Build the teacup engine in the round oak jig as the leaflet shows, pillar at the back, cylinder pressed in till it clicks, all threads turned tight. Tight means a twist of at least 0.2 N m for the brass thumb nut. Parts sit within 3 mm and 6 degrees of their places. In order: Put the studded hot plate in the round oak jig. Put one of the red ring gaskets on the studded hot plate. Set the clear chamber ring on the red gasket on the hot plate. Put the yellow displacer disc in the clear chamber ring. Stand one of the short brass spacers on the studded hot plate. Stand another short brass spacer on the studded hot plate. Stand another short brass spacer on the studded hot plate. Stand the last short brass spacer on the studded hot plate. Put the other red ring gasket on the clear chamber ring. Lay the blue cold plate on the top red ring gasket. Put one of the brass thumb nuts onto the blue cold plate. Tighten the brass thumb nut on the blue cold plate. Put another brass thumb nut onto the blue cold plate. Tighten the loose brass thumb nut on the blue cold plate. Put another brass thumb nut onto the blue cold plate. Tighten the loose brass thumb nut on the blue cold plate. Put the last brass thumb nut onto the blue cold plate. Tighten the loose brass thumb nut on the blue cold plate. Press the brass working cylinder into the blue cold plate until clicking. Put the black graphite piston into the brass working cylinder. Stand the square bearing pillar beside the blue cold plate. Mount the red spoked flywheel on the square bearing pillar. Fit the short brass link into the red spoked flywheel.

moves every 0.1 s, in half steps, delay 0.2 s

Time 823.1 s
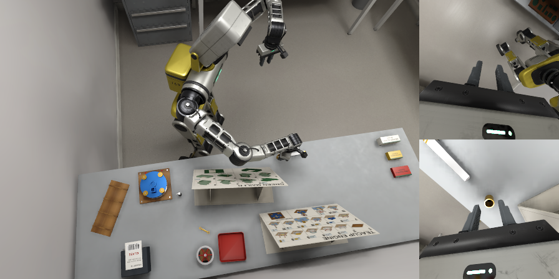C569 R601824352500600500469500405040e535750330 L573753452500600500408500461031e577716522

R500516500
R500506500
hold
R499500502500500500460
hold
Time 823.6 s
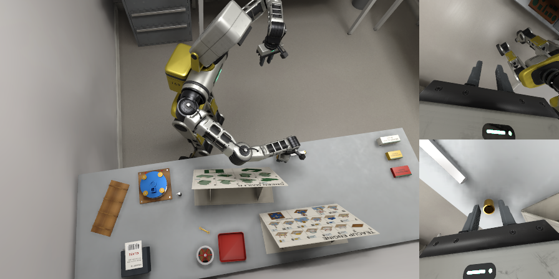C569 R601829352500600500470500405040e536752331 L573753452500600500408500461031e577716522

hold
hold
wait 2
R500478500
R494454501
R474440505500502500500
